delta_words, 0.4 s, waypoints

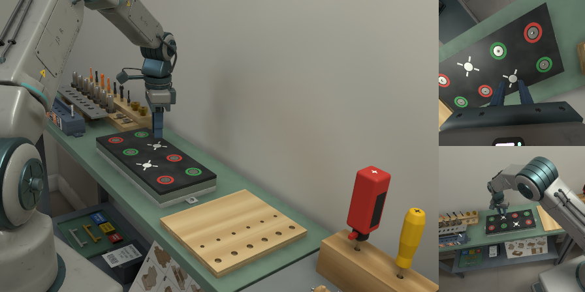R -134 464 1085, 0 100 0, -28 0 96, 27. Base. Camera 552, 3 42 91, 100 -6 0

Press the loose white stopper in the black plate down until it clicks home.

R up 71 near 12 ccw 9 open 65 B500500500
